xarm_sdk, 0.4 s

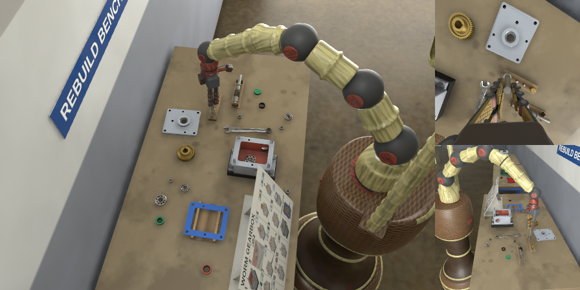R 757 -28 127, 0 0 -100, 80 -60 0, 18. Base. Camera 112 830 1465, 32 -43 -85, -84 -55 -4
arm.set_servo_cartesian([757.3, -28.1, 127.3, -179.9, 0.1, 53.0])
arm.set_gripper_position(117)
base.move(0.0, 0.0, 0.0)

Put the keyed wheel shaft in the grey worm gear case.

arm.set_servo_cartesian([730.4, -15.2, 212.7, -180.1, 0.0, 50.9])
arm.set_gripper_position(1)
base.move(0.0, 0.1, 0.0)
